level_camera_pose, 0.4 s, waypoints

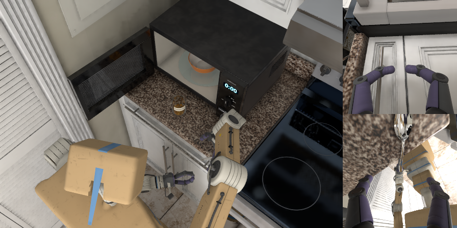R 96 1224 623, -37 93 -6, 14 0 -99, 125, tips 0 -71 147, 0 71 147. L 55 1448 616, 99 0 15, 0 100 0, 20, tips 0 19 130, 0 -18 130. Camera 2183, -3 83 55, 100 4 0
R524806406463593494514500401125t500500500i500500500 L514862404599500515500600500020t500500500i500500500

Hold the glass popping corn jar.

R523804407462593498487493401094t500515500i500482499
